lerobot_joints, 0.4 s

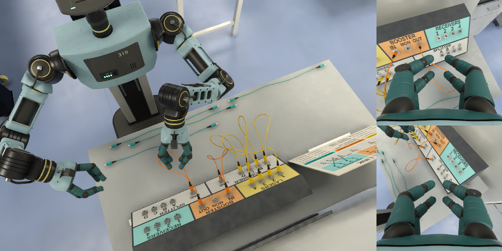R joints 60 48 -25 104 90 -90 75, 523 -175 300, 35 61 -71, 87 -50 0, 13, tips 19 -15 131, 19 14 131, -19 14 131, -19 -15 131. L joints 65 22 -38 109 49 -103 125, 545 68 279, 58 -26 -77, -37 -93 4, 19, tips 19 18 131, 19 -18 131, -19 -17 131, -19 17 131. Torso joints 640. Base. Camera 768 46 1075, -37 12 -92, 38 93 -3
{"right_j1.pos": 59.7, "right_j2.pos": 47.6, "right_j3.pos": -25.1, "right_j4.pos": 104.3, "right_j5.pos": 90.3, "right_j6.pos": -90.4, "right_j7.pos": 75.2, "right_grip.pos": 12, "right_thumb_x.pos": 18.6, "right_thumb_y.pos": -15.0, "right_thumb_z.pos": 130.8, "right_index_x.pos": 18.6, "right_index_y.pos": 14.4, "right_index_z.pos": 131.2, "right_middle_x.pos": -18.6, "right_middle_y.pos": 14.4, "right_middle_z.pos": 130.9, "right_ring_x.pos": -18.6, "right_ring_y.pos": -14.5, "right_ring_z.pos": 131.0, "left_j1.pos": 65.4, "left_j2.pos": 22.5, "left_j3.pos": -38.4, "left_j4.pos": 109.3, "left_j5.pos": 48.6, "left_j6.pos": -103.3, "left_j7.pos": 125.4, "left_grip.pos": 17, "left_thumb_x.pos": 18.6, "left_thumb_y.pos": 17.6, "left_thumb_z.pos": 130.9, "left_index_x.pos": 18.6, "left_index_y.pos": -17.6, "left_index_z.pos": 131.0, "left_middle_x.pos": -18.6, "left_middle_y.pos": -17.4, "left_middle_z.pos": 130.5, "left_ring_x.pos": -18.6, "left_ring_y.pos": 17.1, "left_ring_z.pos": 130.8, "t1.pos": 640.0, "forward.pos": 0.0, "left.pos": 0.0, "turn_left.pos": 0.0}

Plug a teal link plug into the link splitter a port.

{"right_j1.pos": 59.6, "right_j2.pos": 47.6, "right_j3.pos": -25.1, "right_j4.pos": 104.3, "right_j5.pos": 90.3, "right_j6.pos": -90.2, "right_j7.pos": 75.2, "right_grip.pos": 12, "right_thumb_x.pos": 18.6, "right_thumb_y.pos": -15.2, "right_thumb_z.pos": 130.9, "right_index_x.pos": 18.6, "right_index_y.pos": 14.7, "right_index_z.pos": 131.3, "right_middle_x.pos": -18.6, "right_middle_y.pos": 14.8, "right_middle_z.pos": 131.1, "right_ring_x.pos": -18.6, "right_ring_y.pos": -14.9, "right_ring_z.pos": 131.1, "left_j1.pos": 49.9, "left_j2.pos": 24.4, "left_j3.pos": -41.8, "left_j4.pos": 129.6, "left_j5.pos": 49.9, "left_j6.pos": -85.9, "left_j7.pos": 119.8, "left_grip.pos": 17, "left_thumb_x.pos": 18.6, "left_thumb_y.pos": 17.2, "left_thumb_z.pos": 130.9, "left_index_x.pos": 18.6, "left_index_y.pos": -17.0, "left_index_z.pos": 130.9, "left_middle_x.pos": -18.6, "left_middle_y.pos": -17.9, "left_middle_z.pos": 130.6, "left_ring_x.pos": -18.6, "left_ring_y.pos": 17.0, "left_ring_z.pos": 130.5, "t1.pos": 639.7, "forward.pos": 0.0, "left.pos": 0.2, "turn_left.pos": 0.0}
